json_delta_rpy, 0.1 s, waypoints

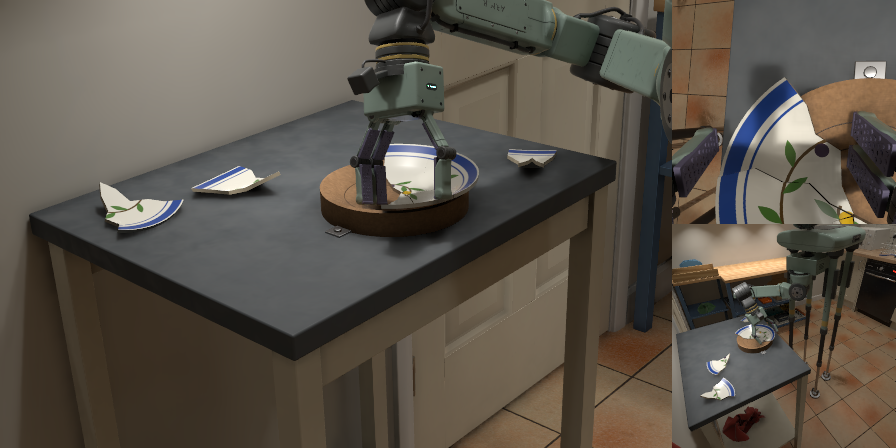R 563 40 44, -15 41 -90, 92 -28 -28, 97. Base. Camera 190 1085 496, 37 -84 -40, -92 -39 -5

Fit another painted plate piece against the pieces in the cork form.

{"arm": {"position": {"x": 0.9, "y": 0.3, "z": 9.0}, "rotation": {"roll": 0.1, "pitch": 0.1, "yaw": 0.3}}, "base": {"forward": -0.3, "left": 0.0, "turn_left": 0.0}}
